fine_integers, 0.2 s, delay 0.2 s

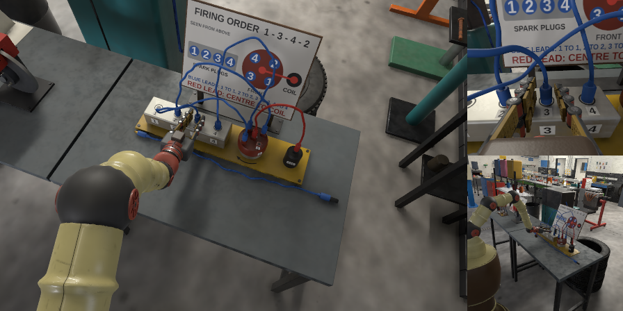R 858 222 104, 96 6 -28, 7 -100 0, 32. Base. Camera 323 -82 993, 46 13 -88, 39 -92 7
85840,22209,10427,-24808,-822,-18589,3223,0,0,0

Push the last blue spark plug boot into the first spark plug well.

82740,21391,11757,-25282,-1168,-18394,3223,17,-4,-1
